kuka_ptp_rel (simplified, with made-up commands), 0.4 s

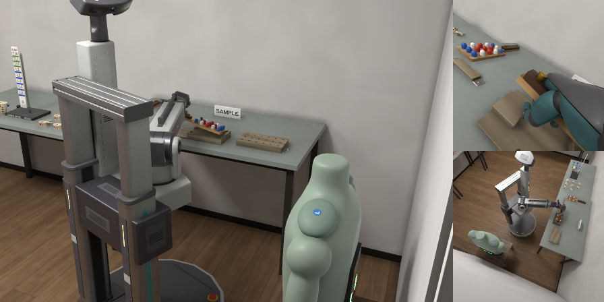R joints -37 93 21 17 -49 1, 510 443 823, -8 31 -95, 81 58 12, 0, tips 17 46 112, 19 31 75, 5 29 74, -6 28 67, -15 22 66. Torso joints 465. Base. Camera -989 -1329 1673, 67 62 -40, 69 -73 2

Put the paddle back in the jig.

PTP_REL {A1 1.10, A2 0.05, A3 2.5, A4 3.51, A5 -1.28, A6 -4.95}
SET_index({index_x 1.9, index_y 1.7, index_z -5.4})
